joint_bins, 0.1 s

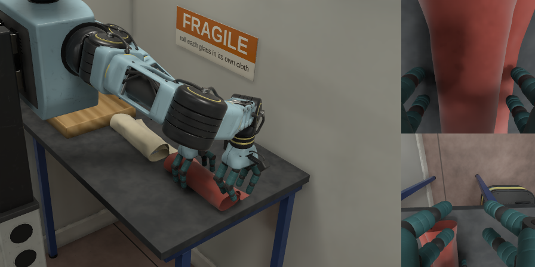R joints 75 92 -100 123 77 -69 -147, 340 -384 151, 0 0 -100, -100 0 0, 35, tips 18 -25 131, 19 25 131, -19 25 131, -19 -25 131. L joints 64 -17 -109 53 -113 65 82, 410 -134 28, 12 0 -99, 99 2 12, 94, tips 19 55 131, 19 -55 131, -19 -55 131, -19 55 131. Torso joints 808. Base. Camera -395 -1102 896, 56 66 -50, 78 -62 5

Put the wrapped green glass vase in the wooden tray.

128 128 128 128 128 128 128 79 128 128 128 128 128 128 128 128 128 128 128 128 128 129 128 129 128 128 128 216 128 128 128 128 128 128 128 128 128 128 128 128 128 128 128 128
